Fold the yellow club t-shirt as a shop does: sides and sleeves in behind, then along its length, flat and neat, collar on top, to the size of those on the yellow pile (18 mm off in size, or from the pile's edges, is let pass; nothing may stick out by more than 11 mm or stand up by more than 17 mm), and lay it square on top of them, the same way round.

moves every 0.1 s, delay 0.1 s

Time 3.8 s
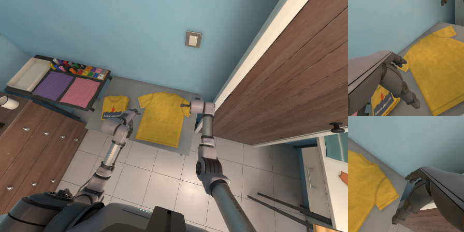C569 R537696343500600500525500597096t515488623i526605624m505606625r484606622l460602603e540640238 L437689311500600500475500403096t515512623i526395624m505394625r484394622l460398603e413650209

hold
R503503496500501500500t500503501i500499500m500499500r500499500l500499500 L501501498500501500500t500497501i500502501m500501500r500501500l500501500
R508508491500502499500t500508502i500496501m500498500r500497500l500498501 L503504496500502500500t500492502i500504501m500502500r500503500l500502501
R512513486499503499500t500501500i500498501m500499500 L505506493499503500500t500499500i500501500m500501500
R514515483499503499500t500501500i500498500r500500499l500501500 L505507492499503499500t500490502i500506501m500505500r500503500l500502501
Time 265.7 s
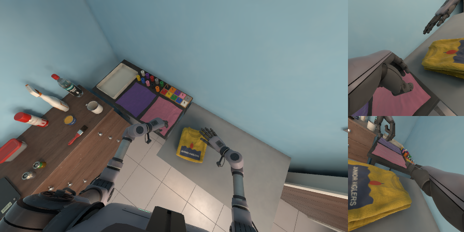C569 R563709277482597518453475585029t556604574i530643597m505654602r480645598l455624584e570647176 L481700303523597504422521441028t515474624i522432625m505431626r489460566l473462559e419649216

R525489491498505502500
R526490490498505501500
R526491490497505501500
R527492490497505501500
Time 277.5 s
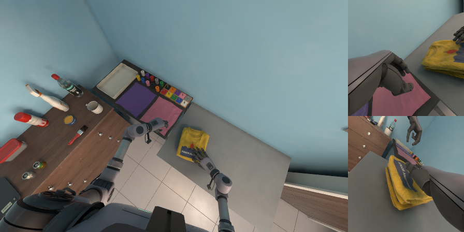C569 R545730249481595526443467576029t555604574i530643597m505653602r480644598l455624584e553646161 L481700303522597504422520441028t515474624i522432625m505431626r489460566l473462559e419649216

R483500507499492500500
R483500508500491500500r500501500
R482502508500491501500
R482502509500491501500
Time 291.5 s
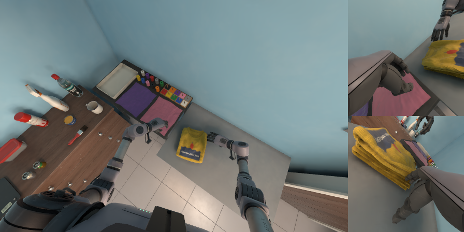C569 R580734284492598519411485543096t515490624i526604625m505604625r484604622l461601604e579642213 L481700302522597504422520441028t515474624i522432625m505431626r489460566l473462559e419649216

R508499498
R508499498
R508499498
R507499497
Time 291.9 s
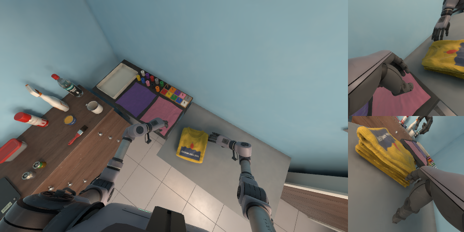C569 R584733283492598519411484543096t515490624i526604625m505604625r484604622l461601604e581641213 L481700303522597504422520441028t515474624i522432625m505431626r489460566l473462559e419649216

R505499497
R504498497500502501500
R504496496500504501500
R503494495499505501500
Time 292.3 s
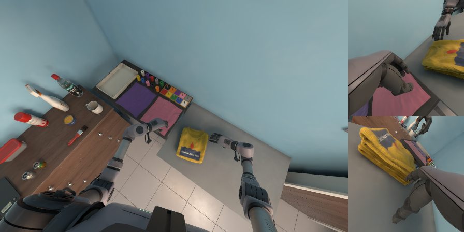C569 R586733282492598519412484544096t515490624i526604625m505604625r484604622l461601604e582641212 L481700303522597504422520441028t515474624i522432625m505431626r489460566l473462559e419649216

R503492496498506501500
R502490496498506501500
R502488495499506502500
R501487494499505502500
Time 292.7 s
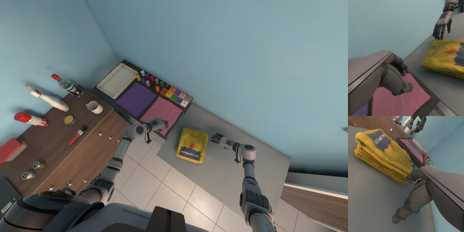C569 R587729279492598517416484552096t515490624i526604625m505604625r484604622l461601604e582643203 L481700303523597504422520441028t515474624i522432625m505431626r489460566l473462559e419649216

R500487495499505502500
R500487495499505501500
R501487494499506501500
R501487493499506502500
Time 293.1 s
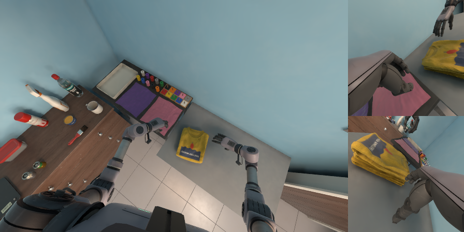C569 R587723277491598516421483559096t515490624i526604625m505604625r484604622l461601604e583644194 L481700303522597504422520441028t515474624i522432625m505431626r489460566l473462559e419649216

R501488494499506502500
R501489494499507502500
R501489494498508502500
R501490493498508503500
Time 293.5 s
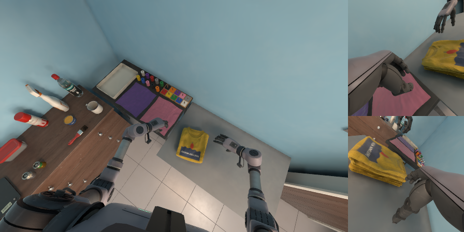C569 R588718274490598515428482567096t515490624i526604625m505604625r484604622l461601604e584643187 L481700303523597504422520441028t515474624i522432625m505431626r489460566l473462559e419649216

R501490493499508503500
R500490493500509503500
R499490492499509503500
R500490492499508503500
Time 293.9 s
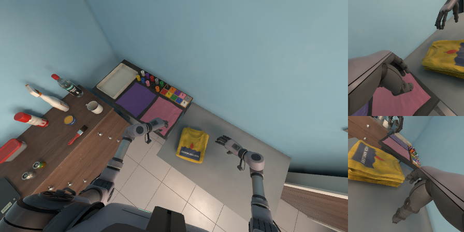C569 R588713271488598515438480576096t515490624i526604625m505604625r484604622l461601604e585642179 L481700302523597504422520441028t515474624i522432625m505431626r489460566l473462559e419649216

R500490492499508503500
R500490492499509503500
R499490492499509503500
R499490491499509503500
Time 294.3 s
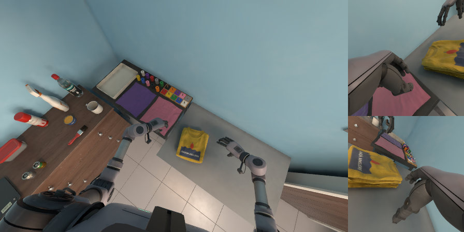C569 R588709268485598515449480584096t515490624i526604625m505604625r484604622l461601604e587639171 L481700303523597504422520441028t515474624i522432625m505431626r489460566l473462559e419649216

R499491491499508503500
R499491490499509503500
R499491491499508502500
R499494494499505502500
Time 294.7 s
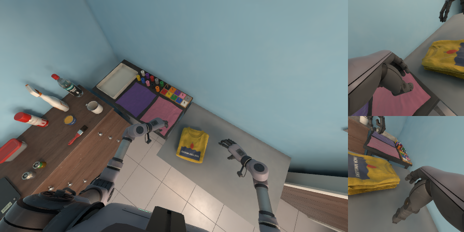C569 R587705264483597515460479589096t515490624i526604625m505604625r484604622l461601604e588637165 L481700303523597504422520441028t515474624i522432625m505431626r489460566l473462559e419649216

hold
hold
hold
R500504505501496499500
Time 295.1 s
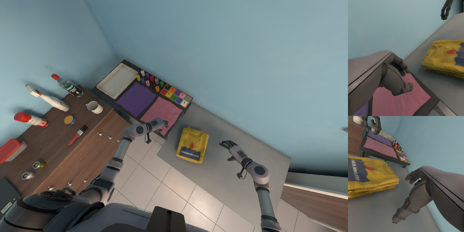C569 R587704263482597515465479591096t515490624i526604625m505604625r484604622l461601604e589635163 L481700303522597504422520441028t515474624i522432625m505431626r489460566l473462559e419649216

R500507510501493498500
R500509512501491497500
R500509511501491497500
R500509510501491497500
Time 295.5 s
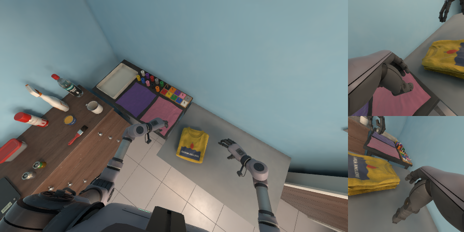C569 R587707267484598515455479587096t515490624i526604625m505604625r484604622l461601604e587639170 L481700303522597504422520441028t515474624i522432625m505431626r489460566l473462559e419649216

R500509510500491498500
R500509510500491498500
R500509509501491497500
R499509508501492497500
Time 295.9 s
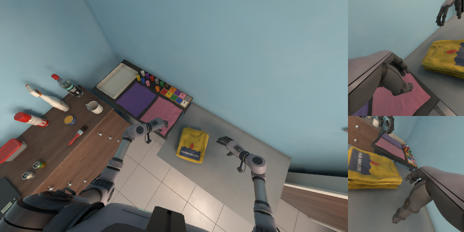C569 R587711271485598514443480579096t515490624i526604625m505604625r484604622l461601604e586641179 L481700303522597504422520441028t515474624i522432625m505431626r489460566l473462559e419649216

R499509508501492498500
R500509508501491498500
R500509508500491498500
R500510507500491497500
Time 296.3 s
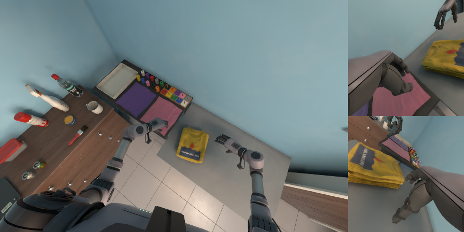C569 R587715274487598514432481571096t515490624i526604625m505604625r484604622l461601604e585643187 L481700303522597504422520441028t515474624i522432625m505431626r489460566l473462559e419649216

R500509506501491497500
R500510505501492498500
R500510505501493499500
R500510505500494499500
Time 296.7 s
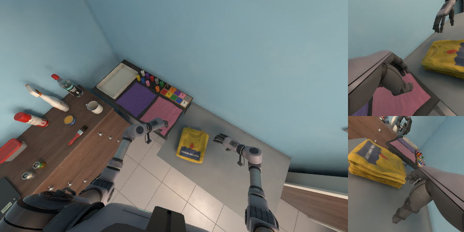C569 R587719277488598513423483562096t515490624i526604625m505604625r484604622l461601604e584643195 L481700302522597504422520441028t515474624i522432625m505431626r489460566l473462559e419649216

R501510505500494499500
R501511505500494499500
R500511504500494499500
R499510503501494499500
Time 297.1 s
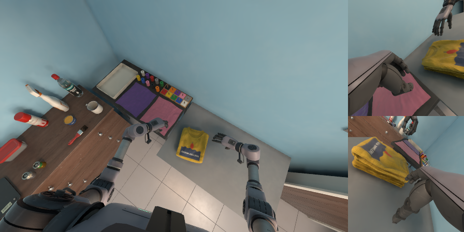C569 R587724279488599512418483554096t515490624i526604625m505604625r484604622l461601604e584642203 L481700303522597504422520441028t515474624i522432625m505431626r489460566l473462559e419649216

R500510503501494499500
R500509503500494499500
R499508503500494499500
R497507502
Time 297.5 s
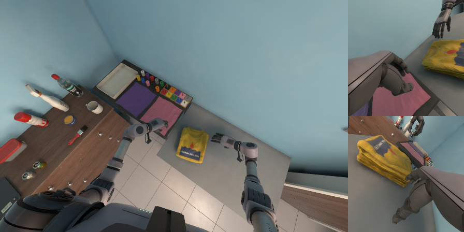C569 R587728280488599512413484546096t515490624i526604625m505604625r484604622l461601604e584641211 L481700303522597504422520441028t515474624i522432625m505431626r489460566l473462559e419649216

R496507501
R497507501
R497506501
R496505501
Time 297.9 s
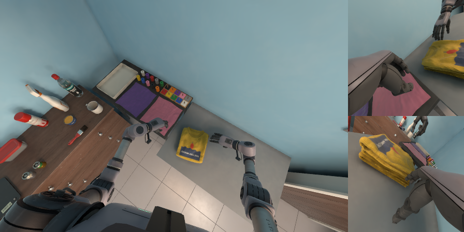C569 R586730281488599512412484545096t515490624i526604625m505604625r484604622l461601604e583640213 L481700302522597504422520441028t515474624i522432625m505431626r489460566l473462559e419649216

R496503501
R496501502
R496500502
R495500501
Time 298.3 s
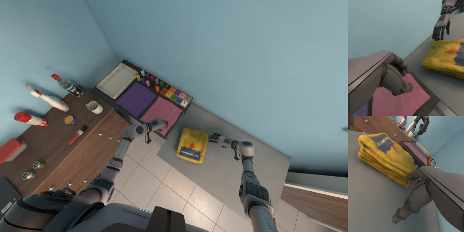C569 R584732281489599512412484545096t515490624i526604625m505604625r484604622l461601604e582641214 L481700303522597504422520441028t515474624i522432625m505431626r489460566l473462559e419649216

R495500501
R496500501
R496500501
R495500501500499500500
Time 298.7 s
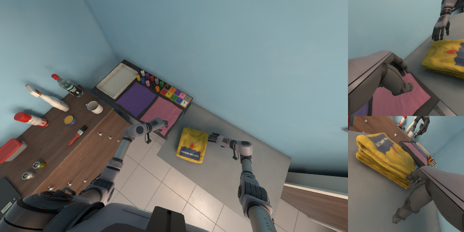C569 R582732282489599512412484545096t515490624i526604625m505604625r484604622l461601604e581641214 L481700303522597504422520441028t515474624i522432625m505431626r489460566l473462559e419649216

R494500502
R495500502
R495500501
R494501501
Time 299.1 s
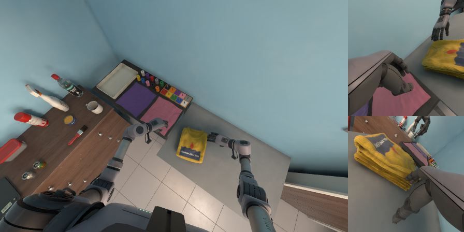C569 R580732283489599512411484544096t515490624i526604625m505604625r484604622l461601604e580642214 L481700303522597504422520441028t515474624i522432625m505431626r489460566l473462559e419649216

R494500502
R494500502
R495500502
R496500501
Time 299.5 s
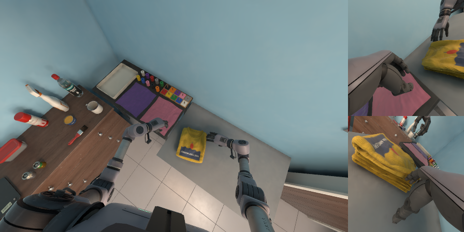C569 R577732283488599512411484544096t515490624i526604625m505604625r484604622l461601604e578642213 L481700303522597504422520441028t515474624i522432625m505431626r489460566l473462559e419649216

hold
hold
hold
hold
R503500499
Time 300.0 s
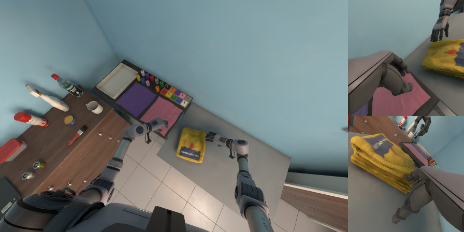C569 R577732283488599512412484544096t515490624i526604625m505604625r484604622l461601604e578643213 L481700303522597504422520441028t515474624i522432625m505431626r489460566l473462559e419649216

R505499499i500499500
R507499498i500497501
R508499498i500499501
R508499497i500501500
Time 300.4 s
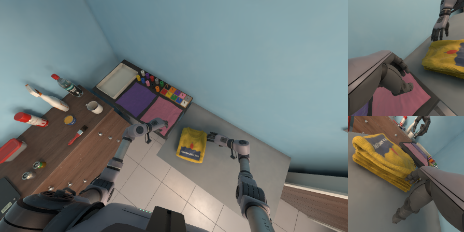C569 R579732283488599512412484544096t515490624i526602625m505604625r484604622l461601604e580642213 L481700302522597504422520441028t515474624i522432625m505431626r489460566l473462559e419649216

R509498497500501500500
R510498497
R510498497
R509498498
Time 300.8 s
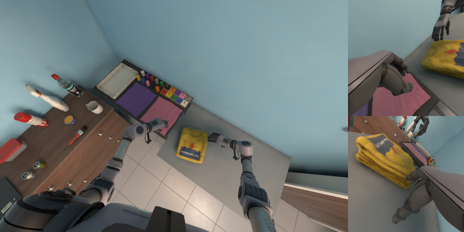C569 R583731281489599512412484545096t515490624i526603625m505604625r484604622l461601604e582641213 L481700303522597504422520441028t515474624i522432625m505431626r489460566l473462559e419649216

R508499497
R507500498
R506499498
hold
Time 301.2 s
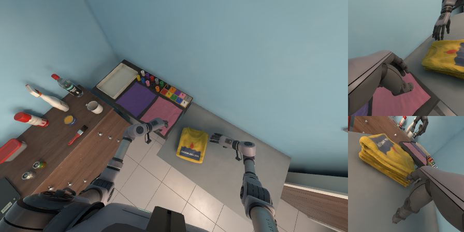C569 R586730281489599512412484545096t515490624i526604625m505604625r484604622l461601604e583640213 L481700303522597504422520441028t515474624i522432625m505431626r489460566l473462559e419649216

R501500499
hold
hold
R501496499499502500500t500499500i500501500m500501500r500501500 L498499499t500502500i500499500m500499499
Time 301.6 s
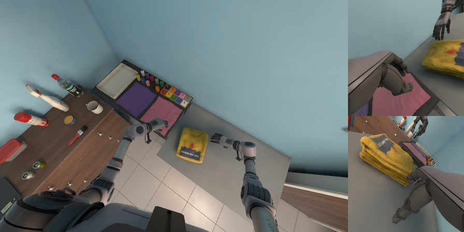C569 R587730280489599512412484545096t515490624i526604625m505604625r484604622l461601604e583640213 L481700303522597504422520441028t515474624i522432625m505431626r489460566l473462559e419649216

R502493498499503501500t500498499i500502499m500502500r500502500l500501499 L497498497i500498500
R503491496499504501500 L496497495t500503500i500497500m500498500
R503490496500504501500 L496497495501499499500i500498500
R503489496500505501500 L495496496t500503500i500497500m500497500
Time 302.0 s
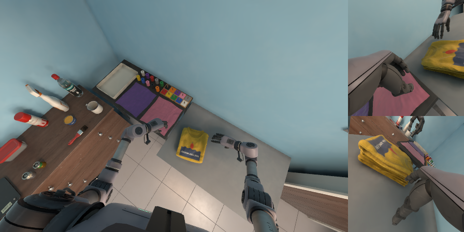C569 R588727279488599511414484549096t515488623i526602626m505606625r484606622l461599605e584641209 L480699301523597504422521441032t515477624i523429625m505430625r489460566l473462559e417649215

R503488495499505501500 L494496495t500502500i500499500m500498500
R503487495499505501500 L494496495t500504500i500497500m500496500
R502486495499506501500 L494495495500499499500t500502500i500499500m500498500
R501486494499506502500 L494495494t500504500i500496500m500496500
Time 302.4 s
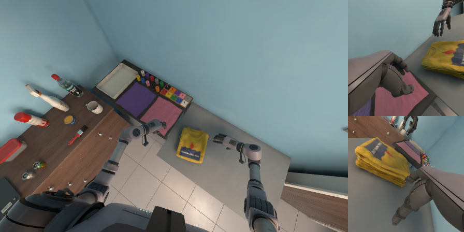C569 R589721277488599511419484557096t515488623i525601626m505606625r484606622l461599605e585642199 L477697299524597505423522440039t515480624i523426625m505426625r489460566l473462559e413648212

R501486493499506502500 L493495493t500501500i500498500m500499500
R501485493499507501500 L493495493500499500500t500504500i500496500m500496500
R500485493499507501500 L493495493t500501500i500499500m500499500
R499485493500507502500 L492495493t500505500i500496500m500496500
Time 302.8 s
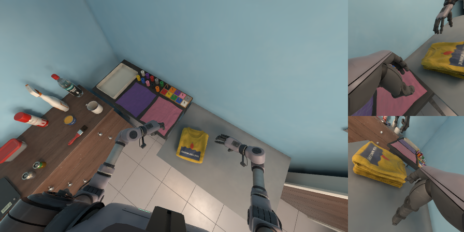C569 R589715274487599511425483563096t515488623i525601626m505606625r484606622l461599605e586642192 L475695296524597505424522439044t515483624i523423625m505423625r489460566l473462559e410646210

R499484493500507503500 L492494493500499499500t500501500i500499500m500499500
R498484491500506502500 L492494492t500505500i500496500m500496500
R498484490500506502500 L491494492t500501500i500499500m500499500
R497484490500507502500 L491494492500499500500t500504500i500496500m500496500
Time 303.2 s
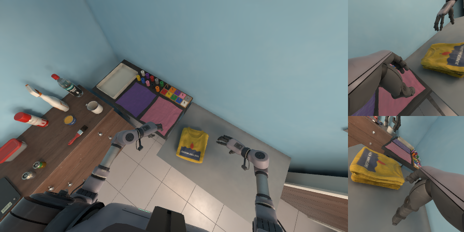C569 R588708270485598512433481571096t515488623i525601626m505606625r484606622l461599605e589640180 L471692293525597506425523438052t515487624i523420625m505420625r489460566l473462559e403643207

R496484490500507502500 L491494493t500501500i500499500m500499500
R495485488500507502500 L492494492500499499500t500504500i500496500m500496500
R495484487500507502500 L492494492t500501500i500499500m500499500
R494485487500506502500 L492494492500499499500t500504500i500496500m500496500
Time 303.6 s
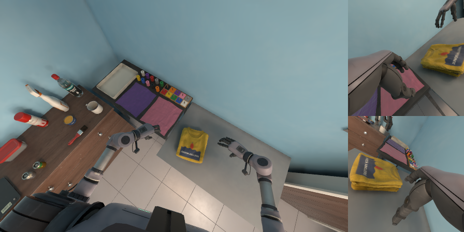C569 R586701265484598514441479578096t515488623i525601626m505606625r484606622l461599605e591636170 L467689289526597506426523437057t515489624i524417625m505417625r489460566l473462559e397640205

R494485487500507503500 L492494493t500501500i500499500m500499500
R493486486500507503500 L492494492499499500500t500504500i500496500m500496500
R493486486500506502500 L492495492t500501500i500499500m500499500
R493486486500506502500 L492495493500499500500t500504500i500496500m500496500
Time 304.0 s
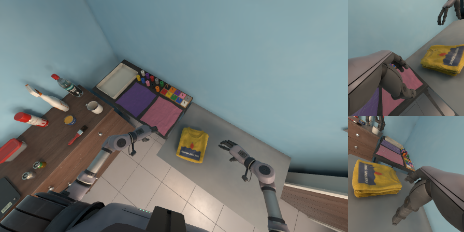C569 R583694260482597515450478584096t515488623i525601626m505606625r484606622l461599605e594630160 L464687286526596506427523436063t515492624i524414626m505414625r489460566l473462559e391636203

R492486486500506502500 L493494493t500501500i500499500m500499500
R491487485500506502500 L493495493500499499500t500505500i500496500m500496500
R492488486500506502500 L493495494t500502500i500499500m500499500
R493490486499505502500 L493495494t500505500i500496500m500496500
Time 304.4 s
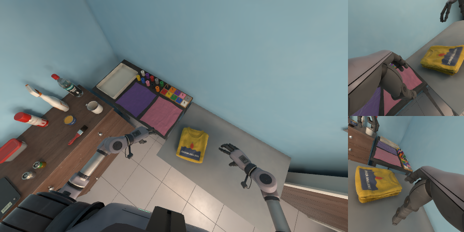C569 R580688254481597517459476588096t515488623i525601626m505606625r484606622l461599605e597622151 L461685283527596506428524435070t515496624i524411626m505411625r489460566l473462559e385631202

R492490487499505502500 L494495494500499500500t500501500i500499500m500499500
R492490488500505501500 L494496494t500504500i500495500m500496500
R493491488500504501500 L495497495t500501500i500498500m500498500
R493492488500504501500 L495497496500499499500t500505500i500495500m500495500
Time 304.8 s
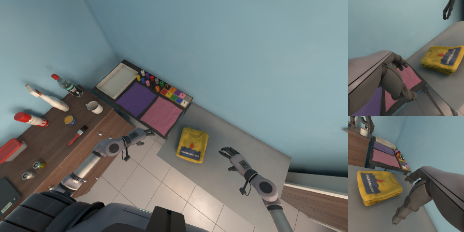C569 R577685249480596517465476591096t515488623i526601626m505606625r484606622l461599605e600617147 L458683281527596506428524434075t514498624i525408626m505408625r489460566l473462559e381627201

R493493489500504501500 L495496496t501502500i500499500m500498500
R493494490500503501500 L495497496t501505500i500496500m500496500
R494494492500503501500 L496497497t500506500i501494500m500494500
Lt500509499i501491499m500490500
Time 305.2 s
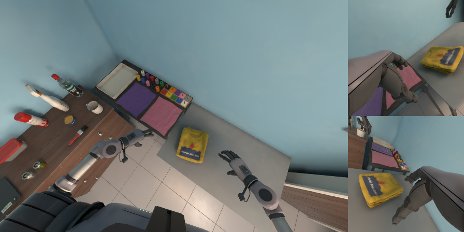C569 R574682244480596518470476592096t515488623i526601626m505606625r484606622l461600604e603610143 L456681279527596507429525434084t515503624i525404626m505404625r489460566l473462559e378624201

R499499499 L500500499t500508499i501492499m500491500
hold
hold
hold
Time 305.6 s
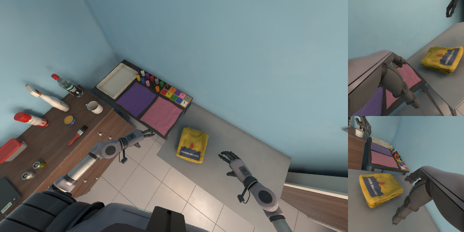C569 R574681244480596519471476593096t515488623i526602626m505606625r484606622l461600604e603608142 L456681279527596507429525434096t515512623i526396625m505394626r489460566l473462559e377623201

hold
hold
hold
hold
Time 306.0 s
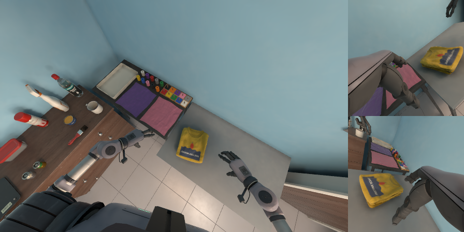C569 R574681244480596519471476593096t515488623i526602626m505606625r484606622l461600604e603608142 L456681279527596507429525434096t515512623i526396625m505394626r489460566l473462559e377623201

hold
hold
hold
hold
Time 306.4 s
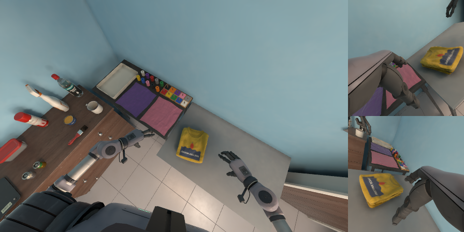C569 R574681244480596519471476593096t515488623i526602626m505606625r484606622l461600604e603608142 L456681279527596507429525434096t515512623i526396625m505394626r489460566l473462559e377623201

done
